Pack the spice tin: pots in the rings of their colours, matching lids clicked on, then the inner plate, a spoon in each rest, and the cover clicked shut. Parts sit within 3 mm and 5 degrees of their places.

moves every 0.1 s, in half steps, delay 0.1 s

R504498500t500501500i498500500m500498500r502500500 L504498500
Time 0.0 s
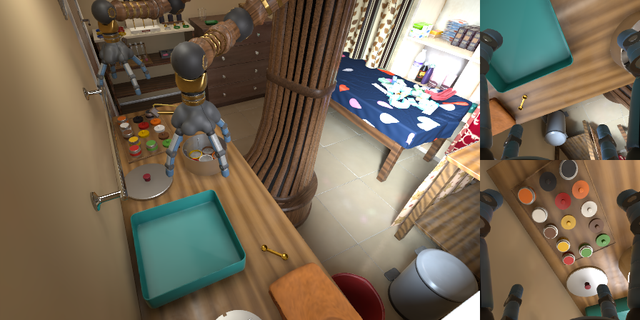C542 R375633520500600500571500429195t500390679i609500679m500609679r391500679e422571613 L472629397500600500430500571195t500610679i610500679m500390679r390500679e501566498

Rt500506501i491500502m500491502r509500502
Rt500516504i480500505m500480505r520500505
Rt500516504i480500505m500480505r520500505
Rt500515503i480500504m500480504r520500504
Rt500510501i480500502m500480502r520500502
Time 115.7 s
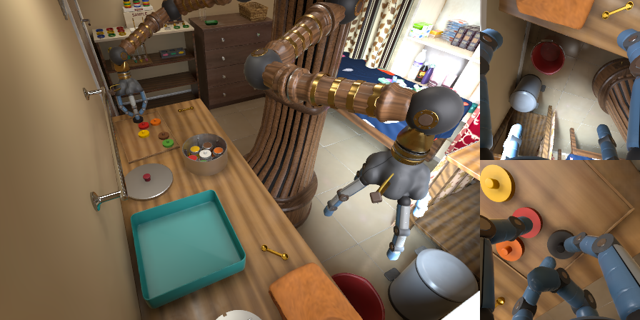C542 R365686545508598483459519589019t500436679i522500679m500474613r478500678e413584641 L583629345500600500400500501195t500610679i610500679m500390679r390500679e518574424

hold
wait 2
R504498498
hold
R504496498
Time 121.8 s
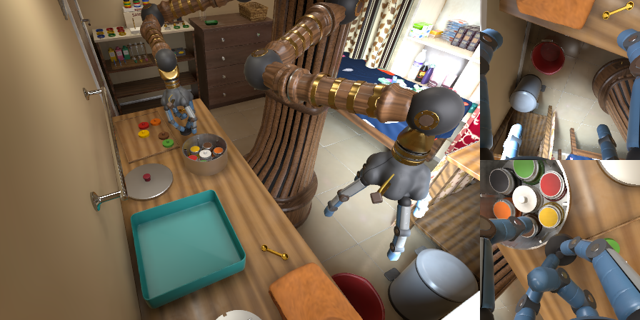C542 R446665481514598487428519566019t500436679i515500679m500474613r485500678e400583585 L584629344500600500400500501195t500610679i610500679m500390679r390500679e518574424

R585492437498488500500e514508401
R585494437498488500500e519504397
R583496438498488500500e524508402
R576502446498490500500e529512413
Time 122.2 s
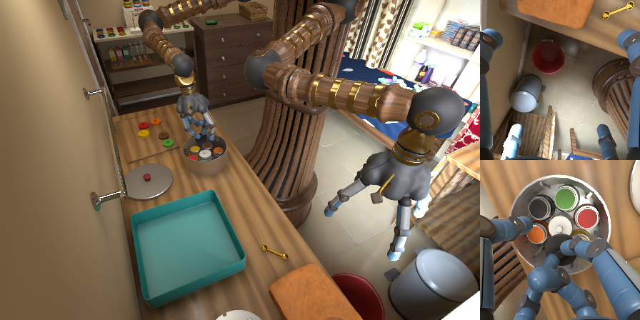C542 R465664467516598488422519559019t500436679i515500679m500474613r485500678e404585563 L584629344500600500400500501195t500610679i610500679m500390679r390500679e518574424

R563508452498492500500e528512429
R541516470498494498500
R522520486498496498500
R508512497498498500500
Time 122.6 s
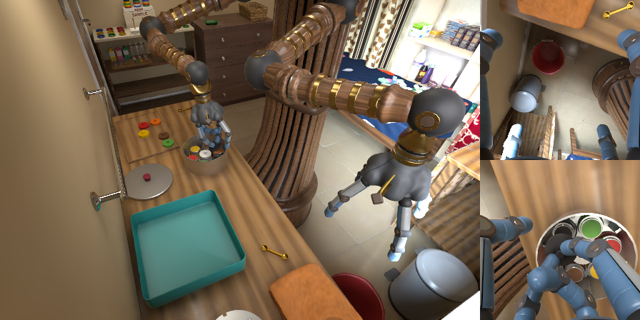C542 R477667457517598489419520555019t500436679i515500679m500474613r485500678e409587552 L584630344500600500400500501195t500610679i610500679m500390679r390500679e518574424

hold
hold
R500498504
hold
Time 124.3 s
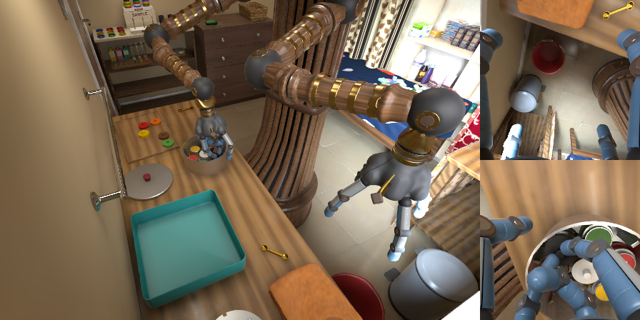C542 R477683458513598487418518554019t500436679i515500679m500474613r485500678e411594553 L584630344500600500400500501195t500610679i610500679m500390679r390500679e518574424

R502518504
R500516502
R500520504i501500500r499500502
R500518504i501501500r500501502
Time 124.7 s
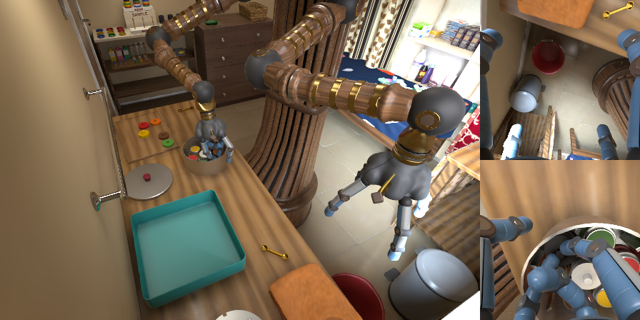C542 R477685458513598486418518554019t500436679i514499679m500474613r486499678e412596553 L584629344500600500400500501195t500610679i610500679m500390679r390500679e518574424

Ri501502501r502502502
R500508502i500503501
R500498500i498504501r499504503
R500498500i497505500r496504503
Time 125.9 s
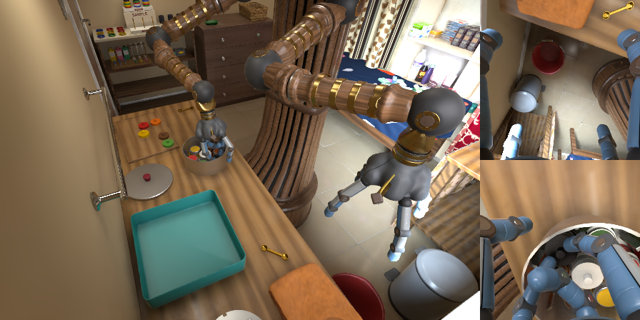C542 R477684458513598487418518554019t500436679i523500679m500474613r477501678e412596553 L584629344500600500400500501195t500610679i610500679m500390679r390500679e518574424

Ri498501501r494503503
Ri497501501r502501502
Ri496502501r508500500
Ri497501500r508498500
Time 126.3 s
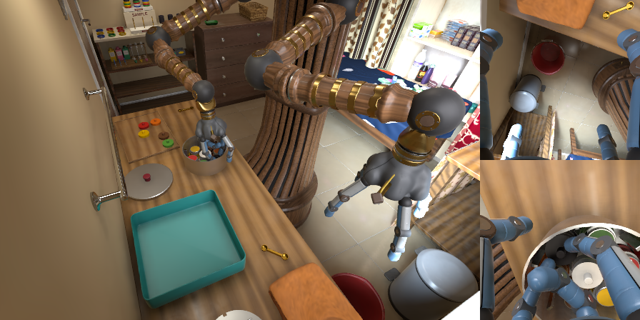C542 R477684458513598487418518554019t500436679i520502681m500474613r476502679e412596553 L584629344500600500400500501195t500610679i610500679m500390679r390500679e518574424

Ri500500499r508497500
Ri502500499r504497500
Ri504500499r499499500
Ri502500500r494500500
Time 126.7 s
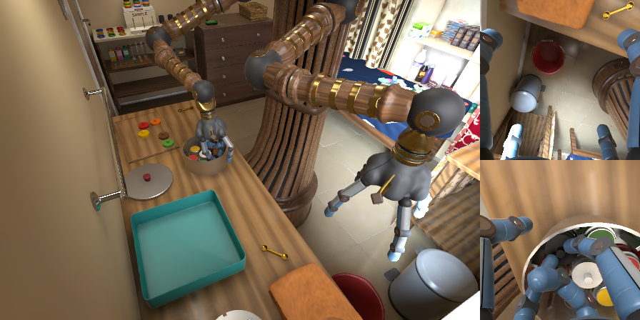C542 R477684458513598487418518554019t500436679i521501680m500474613r483499679e412596553 L584629344500600500400500501195t500610679i610500679m500390679r390500679e518574424

R500496502r492501500
R500480502i499500501r492502500e494484495
R500462504i499500500
R497446506i500499499r500500501
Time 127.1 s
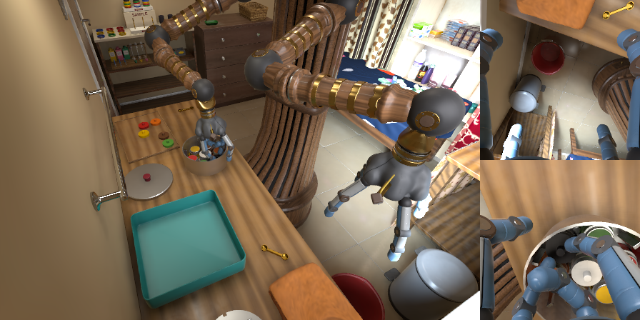C542 R477680458513598487418518554019t500436679i521501680m500474613r475501678e410593553 L584629344500600500400500501195t500610679i610500679m500390679r390500679e518574424

R491440511r502499501
R475446524r503499500e480466520
R460460540502498500500e474468539
R440476556e471476563
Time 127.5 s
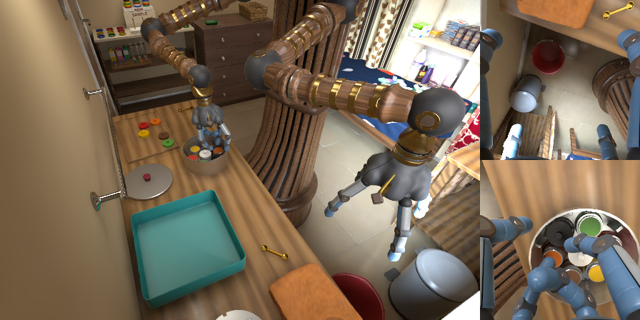C542 R472669463512598487417518553019t500436679i521500679m500474613r477500679e406587559 L584630344500600500400500501195t500610679i610500679m500390679r390500679e518574424

R428488569502496500500e471480583
R422494574502496500500e474480590
R422500576502496500500e480482590
R422502574502496500500e485482589
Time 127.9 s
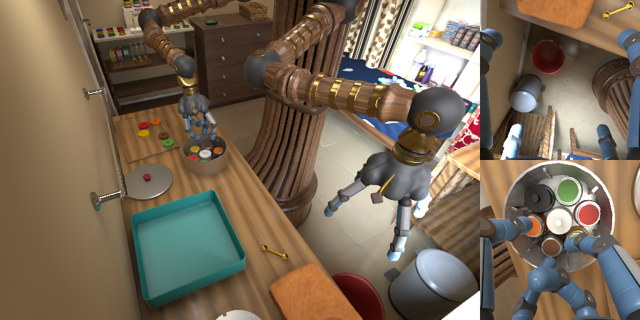C542 R457668476513598488416517551019t500436679i522500679m500474613r477500679e401583574 L584629344500600500400500501195t500610679i610500679m500390679r390500679e518574424

R420502574504496500500e489480587
R422504574e495484584
R422504572502498500500e497478582
R422506574502496500500
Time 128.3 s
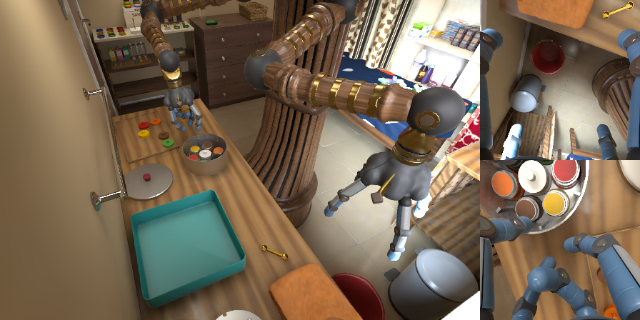C542 R438668494513599489414517549019t500436679i522500679m500474613r477500679e399578600 L584629344500600500400500501195t500610679i610500679m500390679r390500679e518574424

R424506574502496500500
R422506572502496502500e507478569
R422506572504496502500
R422506572
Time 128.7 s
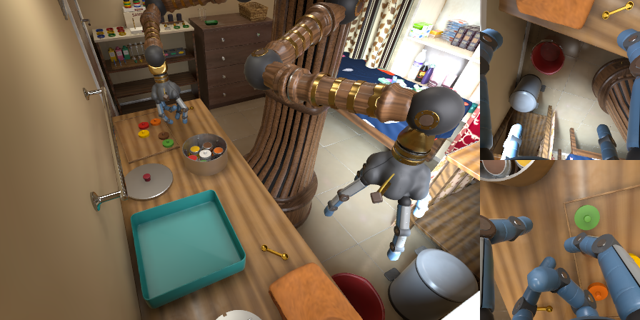C542 R420670511513599491413516546019t500436679i522500679m500474613r477500679e400573618 L584629344500600500400500501195t500610679i610500679m500390679r390500679e518574424

R424508572502498500500e514486560
R424508574502496500500e513480552
R424510572502496502500e513488544
R426518569502496502500e514494540
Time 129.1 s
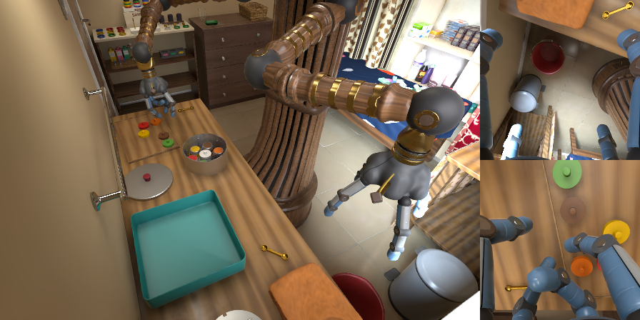C542 R403672527513599492412515544019t500436679i522500679m500474613r477500679e404570631 L583629345500600500400500501195t500610679i610500679m500390679r390500679e518574424

R433526565
R446536551502498500500
R466544533
R484542514502500502500
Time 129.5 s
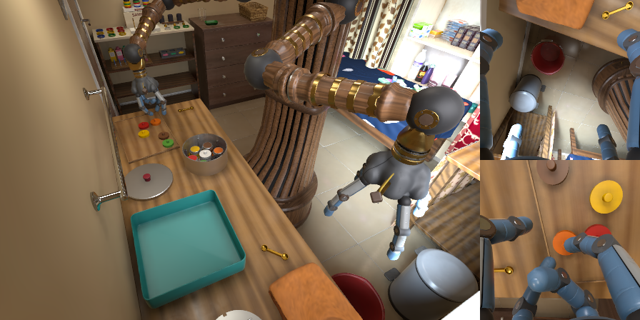C542 R391680538514599493411515543019t500436679i522500679m500474613r477500679e407573637 L583629345500600500400500501195t500610679i610500679m500390679r390500679e518574424

R497536506
R502520502
Re495498489
hold
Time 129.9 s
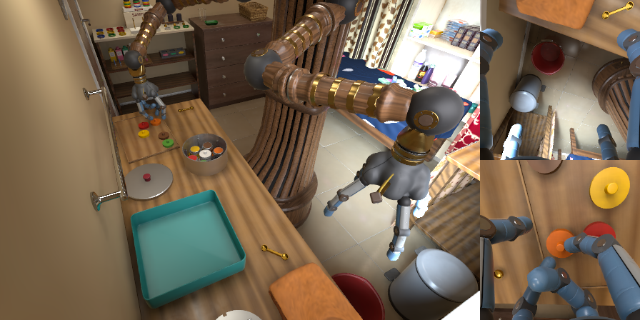C542 R390686539513599494411514543019t500436679i522500679m500474613r477500679e407575636 L583629345500600500400500501195t500610679i610500679m500390679r390500679e518574424

hold
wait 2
R504498498
hold
R504496498
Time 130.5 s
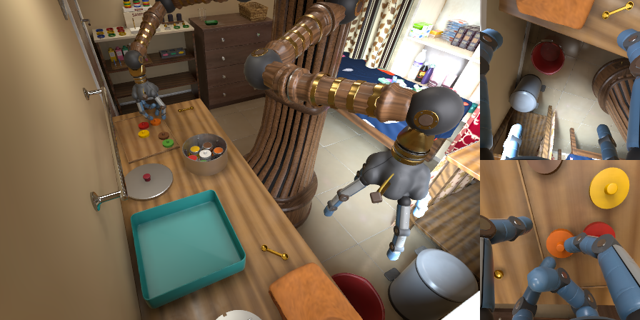C542 R390686539513599494411514543019t500436679i522500679m500474613r477500679e407575636 L583629345500600500400500501195t500610679i610500679m500390679r390500679e518574424

hold
R502498500
hold
R502504500500498500500
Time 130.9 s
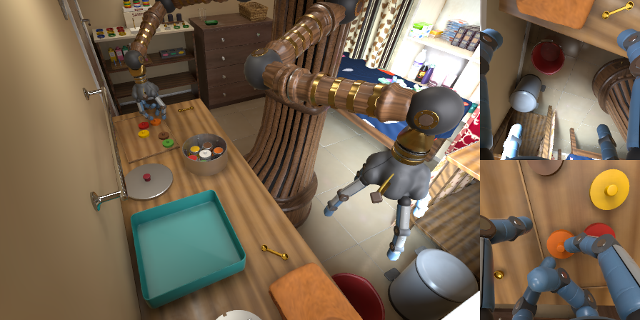C542 R390685538513599494411514543019t500436679i522500679m500474613r477500679e407575636 L583629345500600500400500501195t500610679i610500679m500390679r390500679e518574424

R502516502
R502522502
R502520500
R502512500
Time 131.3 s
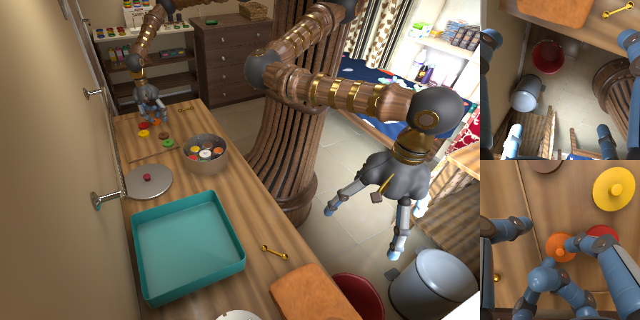C542 R390690538513599494410514542019t500436679i522500679m500474613r477500679e408578635 L583629345500600500400500501195t500610679i610500679m500390679r390500679e518574424

hold
hold
hold
Ri493500500r508500500
hold
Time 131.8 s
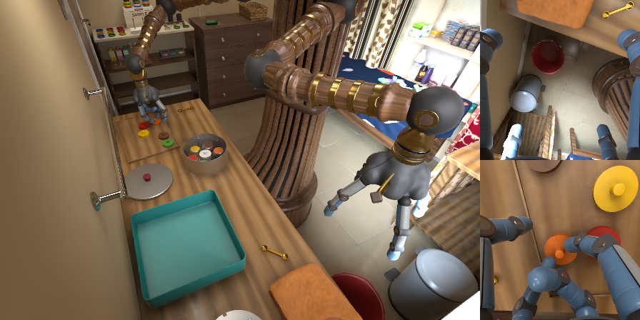C542 R390690539513599494410514542019t500436679i521500679m500474613r478500679e408578635 L583629345500600500400500501195t500610679i610500679m500390679r390500679e518574424

hold
hold
hold
Ri498499499r502500499
Ri497499499r503499499
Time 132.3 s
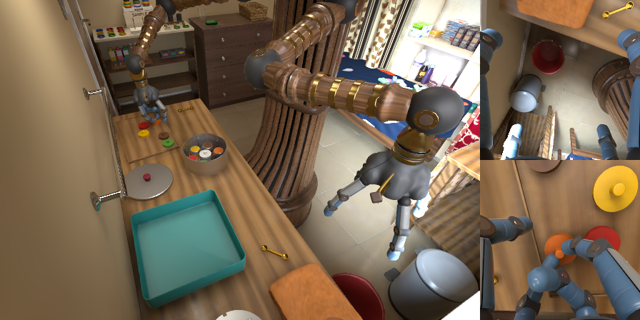C542 R390690539513599494410514542019t500436679i516500679m500474613r484500679e408578635 L583629345500600500400500501195t500610679i610500679m500390679r390500679e518574424

Ri497498498r504499498
Ri496499498r505499498
hold
Ri496501498r505500498
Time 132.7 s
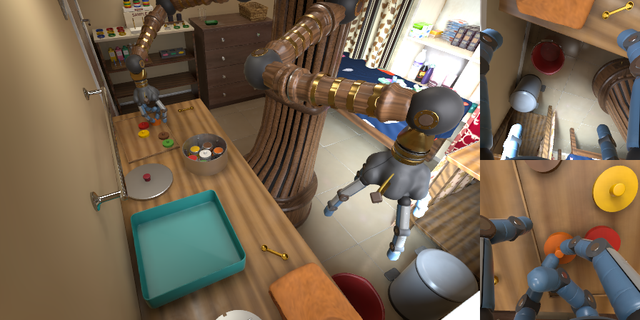C542 R390690539513599494410514542019t500436679i515499679m500474613r485499679e408578635 L583629345500600500400500501195t500610679i610500679m500390679r390500679e518574424

hold
R502496500
R502484500
R502468500
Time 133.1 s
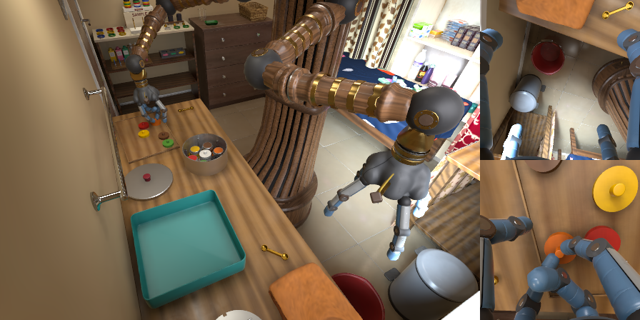C542 R390690538513599494410514542019t500436679i515499679m500474613r486500679e408577635 L583629345500600500400500501195t500610679i610500679m500390679r390500679e518574424

R502452502
R502444502e492466501
R502452500
R502466500
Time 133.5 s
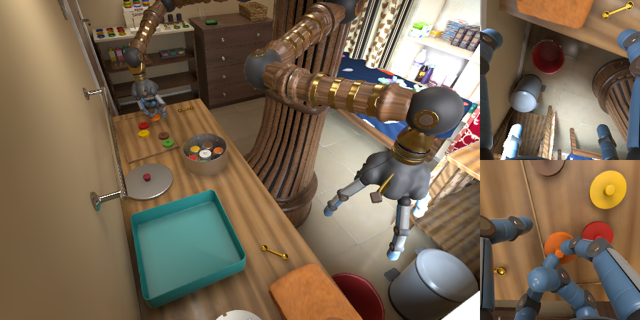C542 R390681539512599494410514542019t500436679i515499679m500474613r486500679e407572637 L583629345500600500400500501195t500610679i610500679m500390679r390500679e518574424

R502482500
R502492500
hold
hold
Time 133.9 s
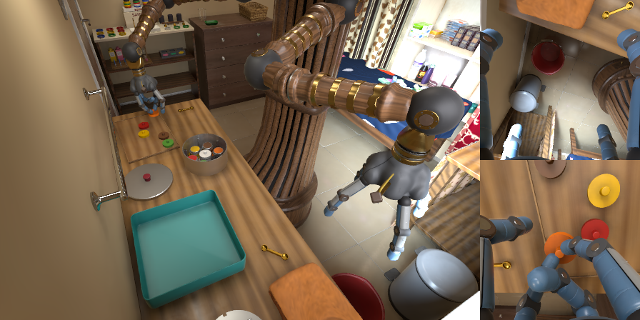C542 R390676539513599494410514542019t500436679i515499679m500474613r486500679e407570638 L583629344500600500400500501195t500610679i610500679m500390679r390500679e518574424

R513488493500496500500
R526480481500492500500
R548478465500486500500e483488466
R570480451502480500500
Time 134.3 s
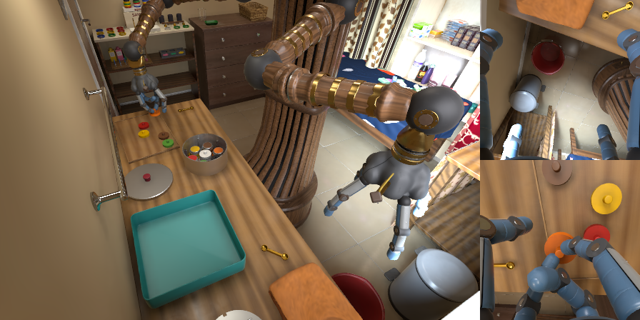C542 R396673534513599494408514536019t500436679i515500679m500474613r486500679e405568635 L583629345500600500400500501195t500610679i610500679m500390679r390500679e518574424

R583482440502476500500
R587484435500476500500e477504433
R587486435498476500500e478502427
R589488437500474500500
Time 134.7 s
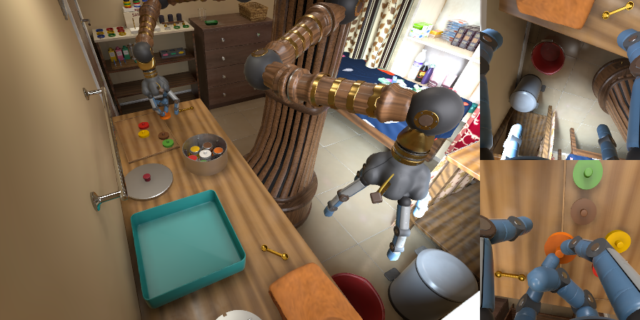C542 R414670520513599497403514519019t500436679i515500679m500474613r486500679e400567622 L583629344500600500400500501195t500610679i610500679m500390679r390500679e518574424

R589488437500474498500
R589488435500474498500e485512412
R587488435498474500500e488506404
R587488435498474500500e493508399
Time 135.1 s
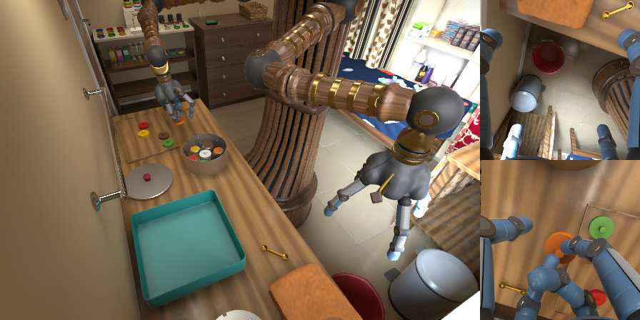C542 R433668506514599500401514499019t500436679i515500679m500474613r486500679e397569603 L583629344500600500400500501195t500610679i610500679m500390679r390500679e518574424

R587488437500474498500e497510399
R589488437500476498500e501508398
R589488437498476500500
R587490437498474500500
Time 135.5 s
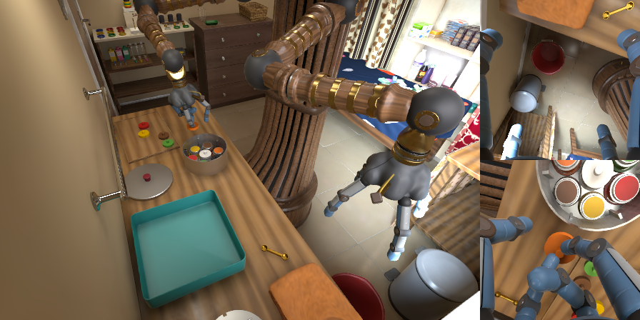C542 R453666492514599503403514480019t500436679i515500679m500474613r486500679e397571580 L584629344500600500400500501195t500610679i610500679m500390679r390500679e518574424

R587492437498474500500e522508386
R587494437498474500500
R579500442498478500500
R567506453500480498500
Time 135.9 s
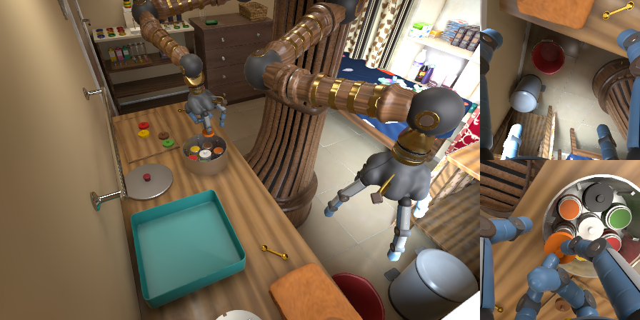C542 R471665478513599505409514462019t500436679i515500679m500474613r486500679e403573557 L584630344500600500400500501195t500610679i610500679m500390679r390500679e518574424

R545514471500486500500e524512442
R526520487498494500500e516510467
R508514497
hold
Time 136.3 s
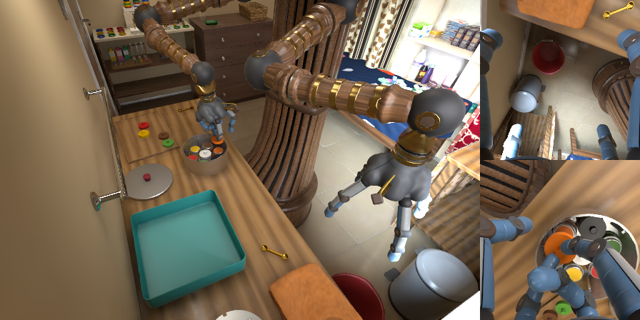C542 R478668473513599507411514456019t500436679i515500679m500474613r486500679e406575548 L584630344500600500400500501195t500610679i610500679m500390679r390500679e518574424

hold
hold
hold
hold
